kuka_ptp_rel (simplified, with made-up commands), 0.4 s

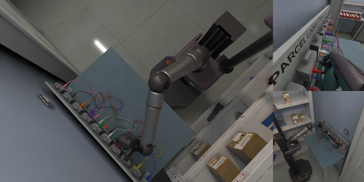R joints 6 62 43 67 96 -74 -24, 732 64 201, 49 7 -87, -4 -99 -11, 1, tips 14 36 105, 19 58 109, 7 46 62, -10 43 56, -22 42 50. Torso joints 747. Base. Camera 570 37 1497, -10 -11 -99, -74 68 0

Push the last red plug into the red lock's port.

PTP_REL {A1 1.70, A2 -4.21, A3 1.00, A4 6.21, A5 0.95, A6 -0.56, A7 2.57}
GRIP(34.7)
SET_thumb({thumb_x -1.1, thumb_y -27.4, thumb_z 7.6})
SET_index({index_x -3.4, index_y 26.0, index_z 5.2})
SET_middle({middle_x 0.0, middle_y -1.2, middle_z 6.0})
SET_ring({ring_x 0.1, ring_y -1.0, ring_z 4.0})
SET_little({little_x 0.3, little_y -1.9, little_z 4.9})
SET_base({forward 0.4, left 0.1, turn_left 0.01})
